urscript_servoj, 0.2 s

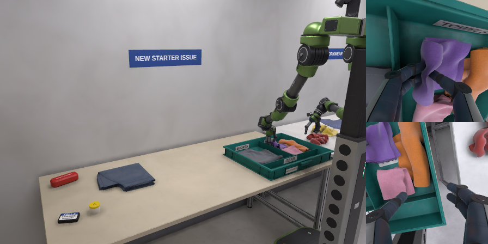R joints 29 -21 116 42 -100 73, 343 -271 173, 15 0 -99, -15 -99 -2, 79, tips 0 -49 146, 12 47 147, -12 47 147. L joints -21 27 34 65 -57 74, 538 -78 49, 2 -26 -97, 0 -97 26, 3, tips 0 10 143, 12 -10 145, -12 -11 145. Torso joints 842. Base. Camera -830 1571 815, 83 -49 -28, -51 -86 0
servoj([0.5060, -0.3626, 2.0215, 0.7353, -1.7524, 1.2681]) # right
rq_move(95) # right
set_thumb([0.000, -0.049, 0.146]) # right
set_index([0.012, 0.047, 0.147]) # right
set_middle([-0.012, 0.047, 0.147]) # right
servoj([-0.3637, 0.4672, 0.5963, 1.1364, -0.9923, 1.2923]) # left
rq_move(248) # left
set_thumb([0.000, 0.010, 0.143]) # left
set_index([0.012, -0.010, 0.145]) # left
set_middle([-0.012, -0.011, 0.145]) # left
set_torso([0.842])
set_base([0.000, 0.000, 0.0000])

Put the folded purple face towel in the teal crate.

servoj([0.5070, -0.3629, 2.0217, 0.7354, -1.7529, 1.2672]) # right
servoj([-0.4102, 0.4371, 0.6972, 0.9757, -0.9531, 1.4506]) # left
rq_move(255) # left
set_thumb([0.000, -0.004, 0.135]) # left
set_index([0.012, 0.001, 0.140]) # left
set_middle([-0.012, 0.002, 0.140]) # left
